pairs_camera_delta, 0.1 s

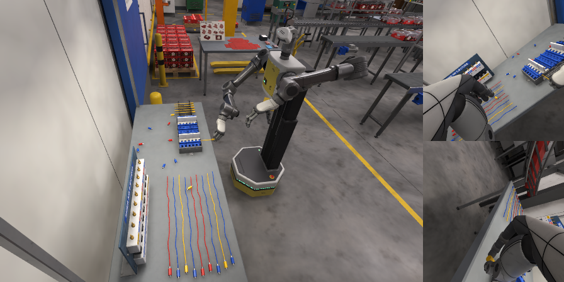R 23 -16 1508, -53 67 52, 14 68 -72, 0, tips 17 39 134, 18 62 135, 7 47 76, -11 38 69. L 252 -103 1112, -5 73 68, 98 -7 16, 104, tips 9 10 133, 25 -112 135, 6 -113 135, -11 -113 131. Base. Camera 1066, 5 -73 -68

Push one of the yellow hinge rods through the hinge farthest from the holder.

R: position x=-35 y=+3 z=-7 rotation rx=-0.2 ry=-0.1 rz=+0.1 thumb thumb_x=+3 thumb_y=+14 thumb_z=-5 index index_x=+2 index_y=-15 index_z=-6 middle middle_x=+0 middle_y=+0 middle_z=+0 ring ring_x=+0 ring_y=+1 ring_z=+0 | L: position x=+0 y=+0 z=+0 | base forward=+0 left=+0 turn_left=+0.0
